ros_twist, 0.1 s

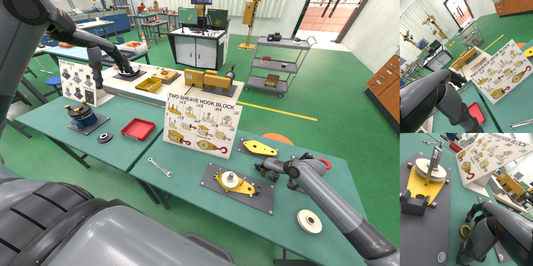R 546 -151 784, 0 1 -100, 49 87 1, 27, tips 17 17 107, 27 76 109, 6 44 75, -13 40 67. L 405 451 1246, 0 0 -100, -100 0 0, 96, tips 17 13 122, 29 -106 123, 6 -107 125, -18 -107 121. Base. Camera 123 32 1436, 62 27 -73, 40 -92 0

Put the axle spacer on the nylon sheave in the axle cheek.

right_twist: {linear: {x: 0.002, y: -0.002, z: -0.017}, angular: {x: 0.00, y: 0.00, z: 0.00}}
right_gripper: {position: 0.027}
right_thumb: {thumb_x: 0.000, thumb_y: 0.000, thumb_z: 0.000}
right_index: {index_x: 0.000, index_y: 0.000, index_z: 0.000}
right_middle: {middle_x: 0.000, middle_y: 0.000, middle_z: 0.000}
right_ring: {ring_x: 0.000, ring_y: 0.000, ring_z: 0.000}
left_twist: {linear: {x: 0.000, y: 0.000, z: 0.000}, angular: {x: 0.00, y: 0.00, z: 0.00}}
left_gripper: {position: 0.096}
left_thumb: {thumb_x: 0.000, thumb_y: 0.000, thumb_z: 0.000}
left_index: {index_x: 0.000, index_y: 0.000, index_z: 0.000}
left_middle: {middle_x: 0.000, middle_y: 0.000, middle_z: 0.000}
left_ring: {ring_x: 0.000, ring_y: 0.000, ring_z: 0.000}
cmd_vel: {linear: {x: 0.000, y: 0.000}, angular: {z: 0.00}}
